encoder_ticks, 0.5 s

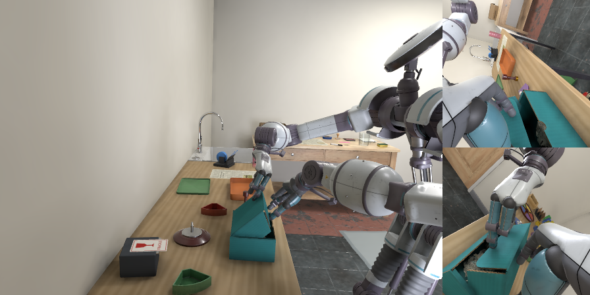R joints 76 41 -70 113 71 -53 -32, 642 18 177, 39 7 -92, -3 100 6, 43, tips 22 14 153, 21 100 154, 8 55 93. L joints 69 62 -73 128 59 -36 -42, 581 110 143, 64 -8 -76, 12 99 0, 43, tips 21 -14 153, 21 -102 155, 9 -55 93. Torso joints 539. Base. Camera 829 1202 598, -5 -98 -20, -100 4 3
2915,2514,1253,3329,2858,1442,1680,43,22,14,153,21,100,154,8,55,93,2828,2758,1213,3501,2715,1642,1567,43,21,-14,153,21,-102,155,9,-55,93,539,0,0,2048

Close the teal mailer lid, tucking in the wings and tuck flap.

2938,2497,1213,3359,2775,1394,1653,44,21,14,153,22,102,154,8,54,93,2731,2755,1240,3494,2520,1726,1610,43,22,-15,153,22,-101,154,9,-55,93,539,0,0,2048
